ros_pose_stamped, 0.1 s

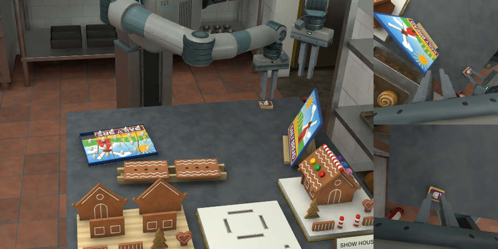R 497 184 48, 0 0 -100, -38 -93 0, 22. L 701 148 238, 0 0 -100, -94 -34 0, 22. Base. Camera 1844 -1159 1048, -69 50 -52, 57 82 3
right_pose: {position: {x: 0.4967, y: 0.1840, z: 0.0476}, orientation: {x: 0.981, y: -0.192, z: 0.002, w: 0.001}}
right_gripper: {position: 0.0221}
left_pose: {position: {x: 0.7014, y: 0.1481, z: 0.2381}, orientation: {x: 0.818, y: -0.576, z: 0.001, w: 0.001}}
left_gripper: {position: 0.0220}
base: {forward: 0.0000, left: 0.0000, turn_left: 0.000}

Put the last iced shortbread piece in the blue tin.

right_pose: {position: {x: 0.4970, y: 0.1829, z: 0.0312}, orientation: {x: 0.981, y: -0.192, z: 0.002, w: 0.001}}
left_pose: {position: {x: 0.7016, y: 0.1481, z: 0.2381}, orientation: {x: 0.818, y: -0.576, z: 0.000, w: 0.001}}
base: {forward: 0.0001, left: 0.0001, turn_left: 0.000}
